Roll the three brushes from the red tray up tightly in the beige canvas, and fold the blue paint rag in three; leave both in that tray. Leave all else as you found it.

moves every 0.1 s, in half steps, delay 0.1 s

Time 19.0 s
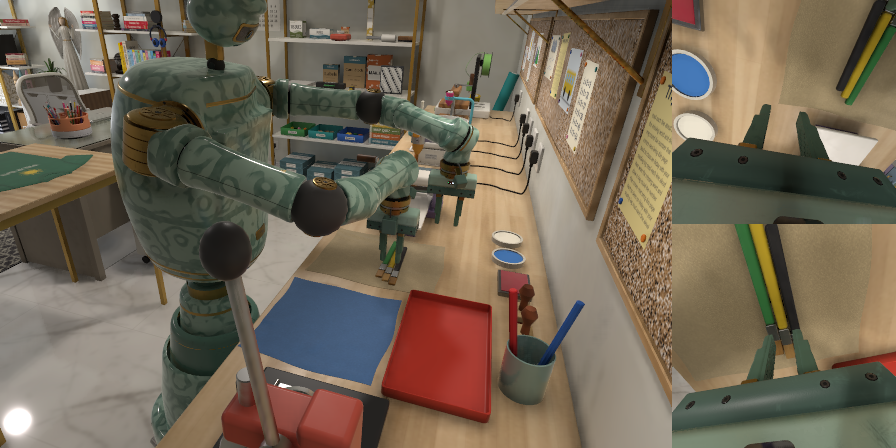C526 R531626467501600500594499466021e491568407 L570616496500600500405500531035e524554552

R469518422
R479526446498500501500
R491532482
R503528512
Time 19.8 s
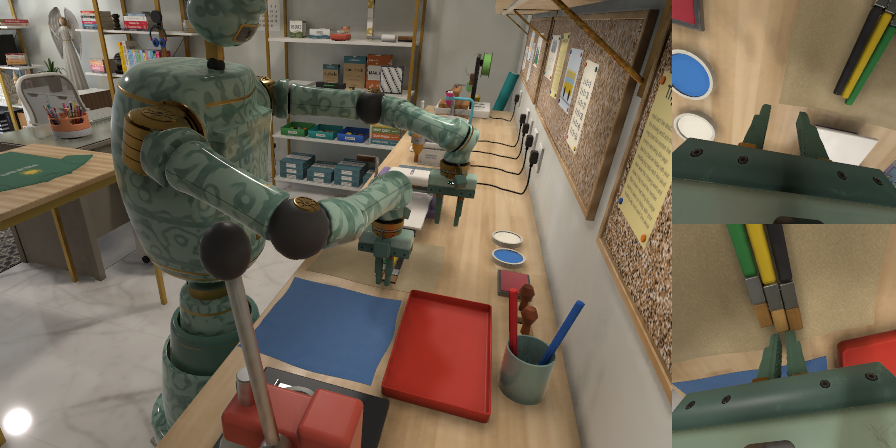C526 R527633456500600499594499466008e485571397 L570616496500600500405500531035e524554552

hold
hold
hold
R498492494
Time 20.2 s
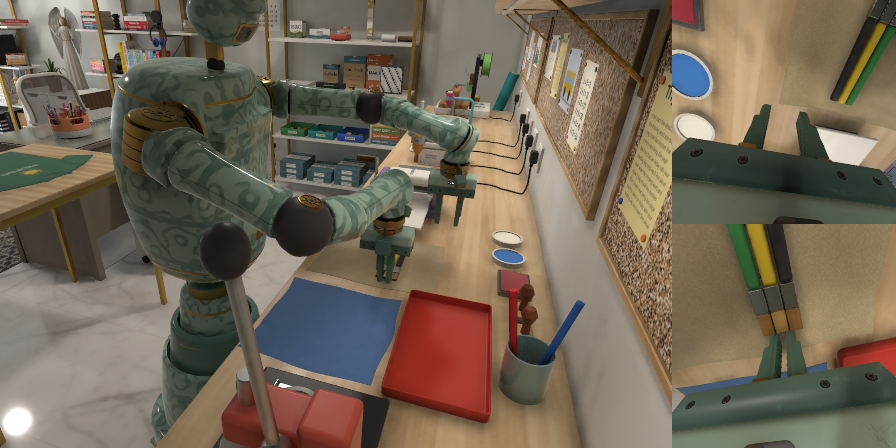C526 R528633458501600499594499466008e486571399 L570616496500600500405500531035e524554552

R496482491500500500505
R503462492 L498500501
R516446492500500500508 L498502501
R544452487500498500500 L498504501500502500500
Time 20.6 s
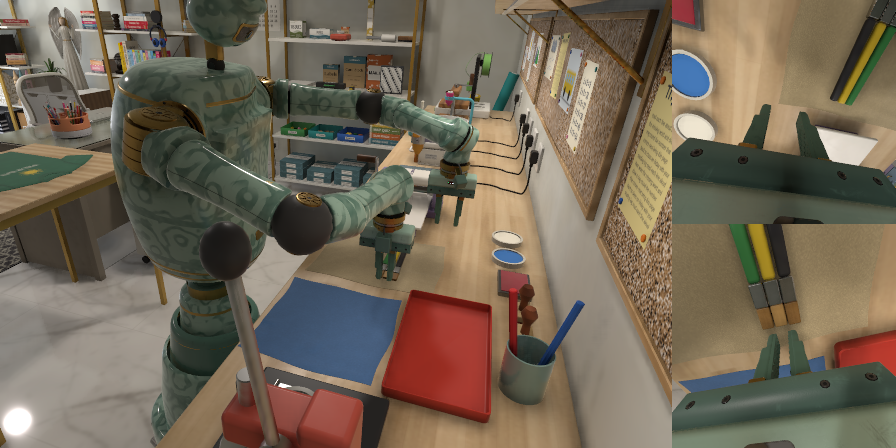C526 R528629456501600499594499466013e486569398 L570617495500600500405500531035e524554552

R569468478500498500510 L496506500
R582478474500498500500 L496508500
R580482475500498500504 L496508500
R563486480 L496506500
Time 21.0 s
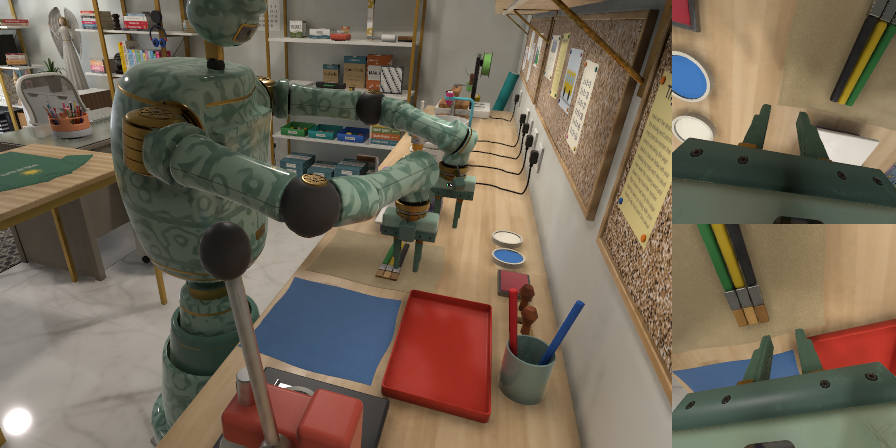C526 R541621453500600500595500467031e490563401 L569618495500600500405500532035e524555552

R542490486 L496504500
R520494492
R507498497
hold
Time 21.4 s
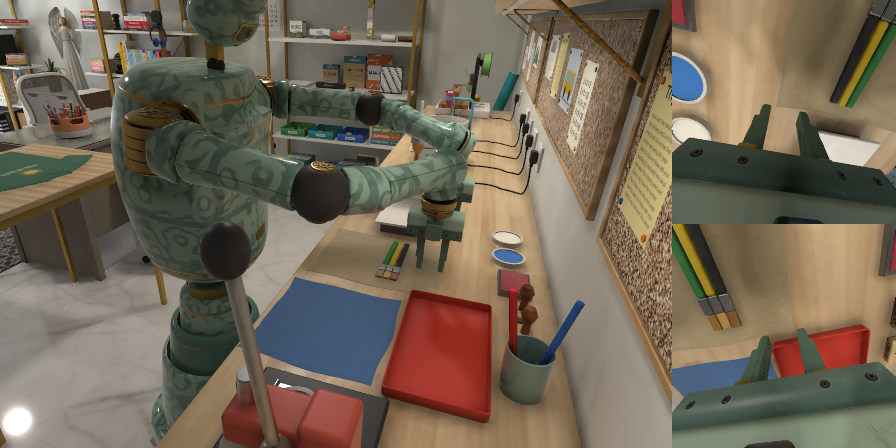C526 R551619450500600500595500468035e492560407 L569619495500600500405500532035e524556552

hold
R499514503 L499512498
R501530504 L497528499
R505548507498498501500 L497550499
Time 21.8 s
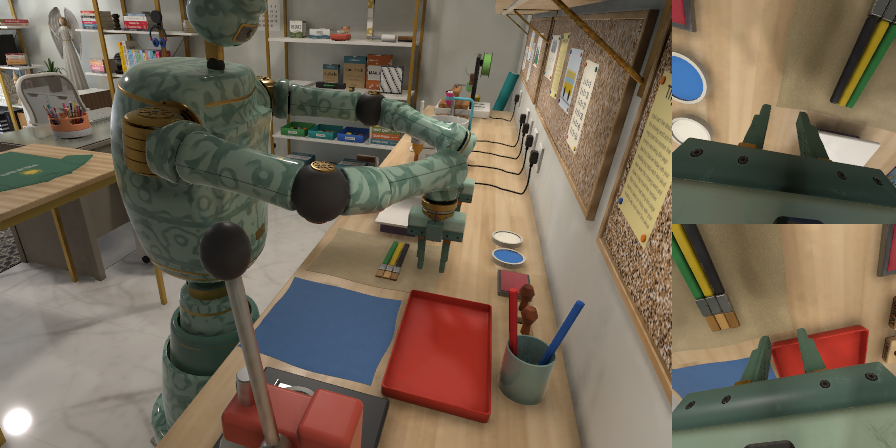C526 R551620450500600500595500468035e493561407 L569620495500600500405500532035e524556552

R505558507 L497560499
R502552506 L497552499498500501500
R501538502 L499536498
R500522500 L497522499
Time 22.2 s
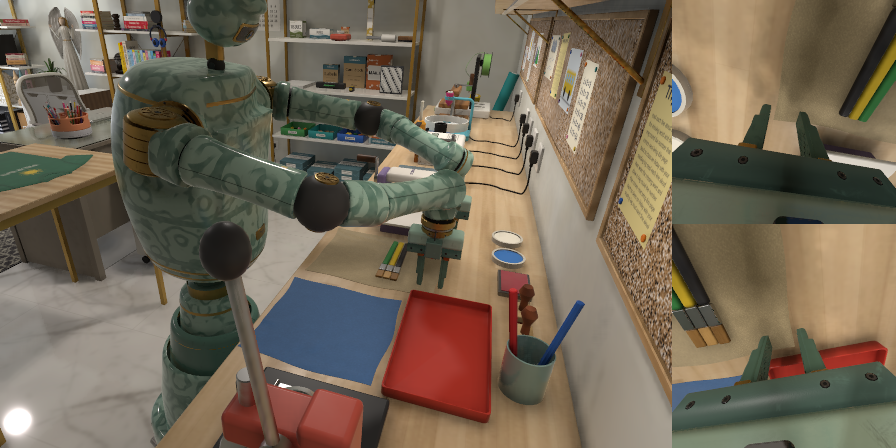C526 R552631451500600499595500469035e493567411 L568631495499600500405500532035e523563550

R498514501 L498514501
L500506500
hold
hold
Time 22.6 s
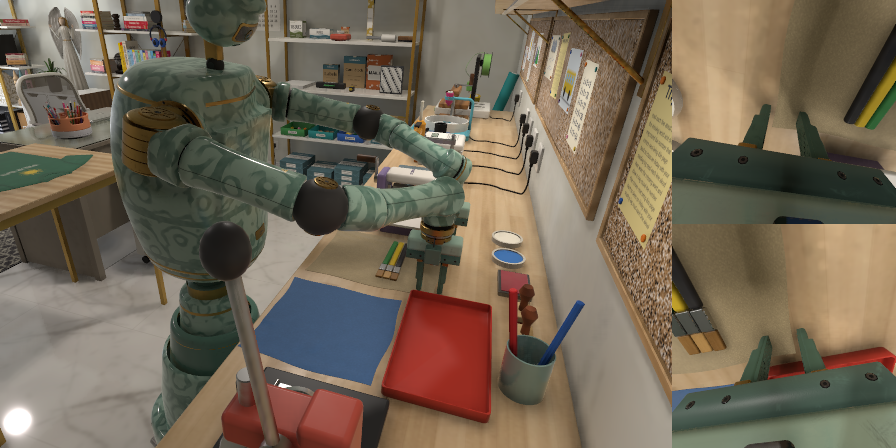C526 R552634451500600499595500469034e493569412 L568635495500600499405500532035e523565549

hold
L500502500
L500506500e500496500
hold
hold
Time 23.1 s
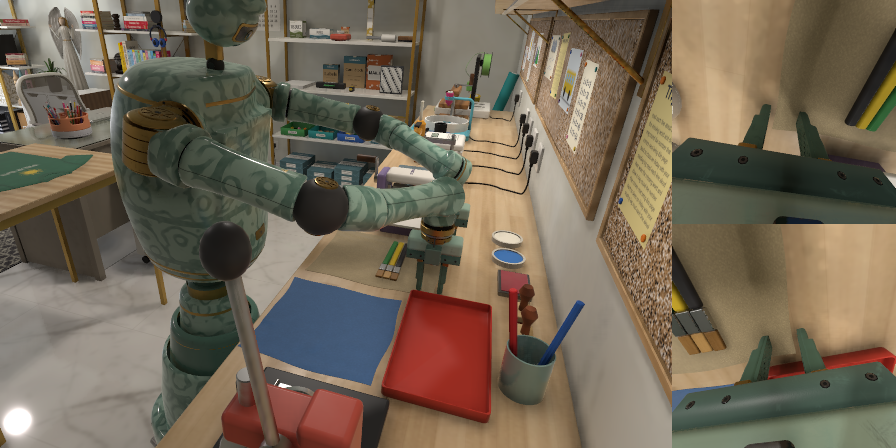C526 R552634451500600499595500469034e493569412 L568636495500600499405500532035e523565549

hold
R498508501500500500496 L498502501500500500495
R494508502500500500487 L496502501500500500487
R492506501 L493502503
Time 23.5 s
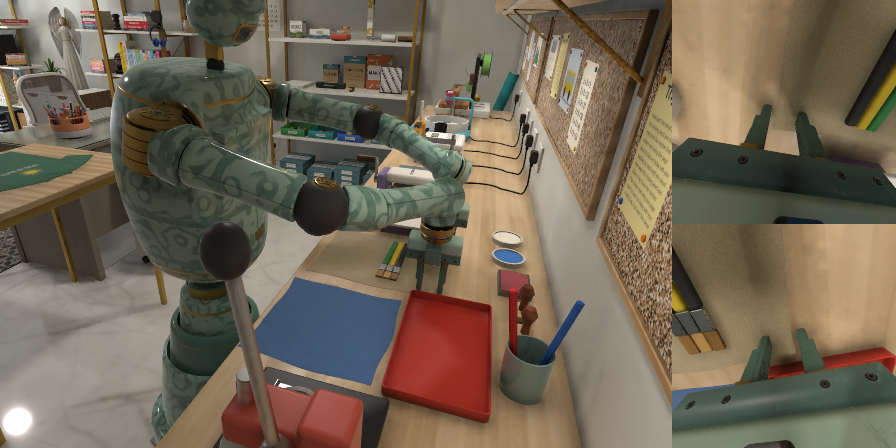C526 R552634451499600500595500469022e493569412 L568636495500600499405500532022e523564549

R492506501499500498490 L493504505500500500490
R488506503 L491504504
R488506503500502500495 L491504504500500500494
R488506503 L491504504
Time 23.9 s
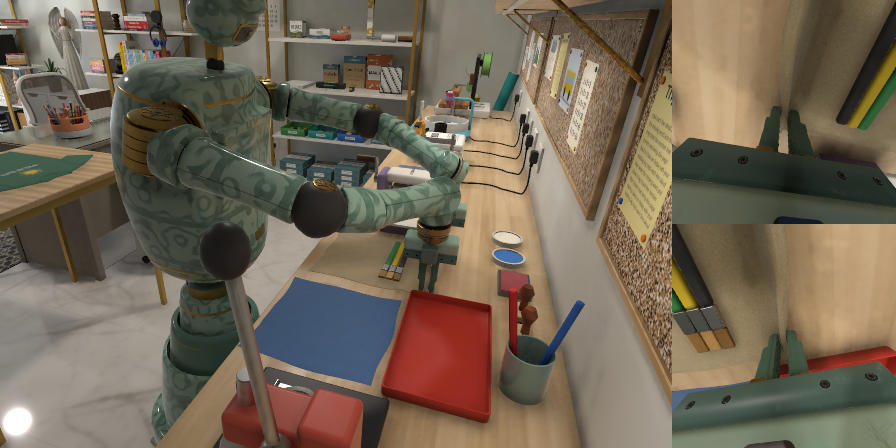C526 R550634452500600500595499469003e492569410 L566636495500600499405500532006e523564551

R490506502500500500495 L491504504
R490506502 L491504504
R492506501 L493506503
R494506502 L496506501500500500490
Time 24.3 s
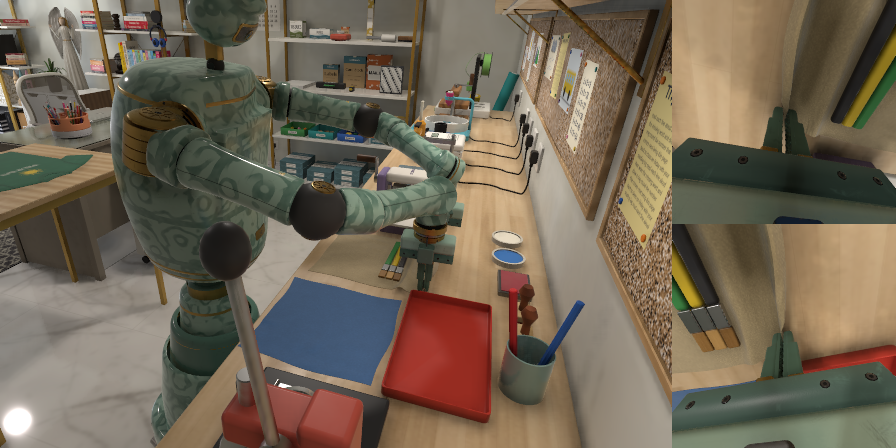C526 R549634452501600500595499469002e492569409 L565636496500600499405500532006e523564553

hold
hold
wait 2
R490496502500500500500 L491494504499500498500
R481484505499500496500 L481482507498500494500
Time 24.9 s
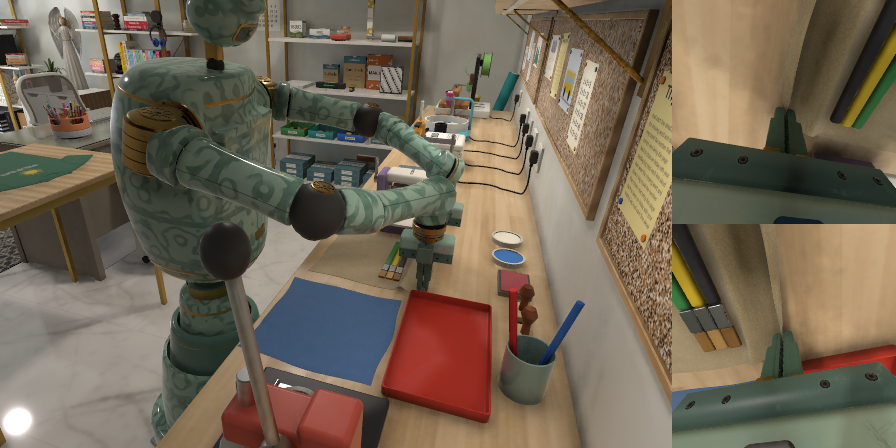C526 R549634452501600500595499469002e491569408 L565636496500600499405500532002e523564554

R472466511496500491500 L472466511496500491500
R463454515495500487500 L463456515497500488500
R453460518496500484500 L455462517495500483500
R447472519495500481500 L450472520494500479500
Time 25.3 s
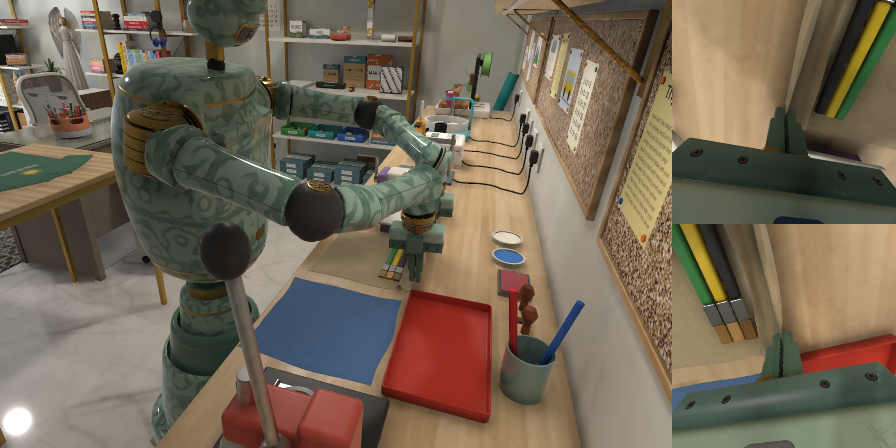C526 R543628454507600497595492469002e490567403 L559630498507600497406507532002e523560563

R445482519491500478500 L446482521491500478500
R446490521491500476500 L445490519491500476500
R450504520491500478500 L451506517493500477500
R455516516494500479500 L457516517494500479500
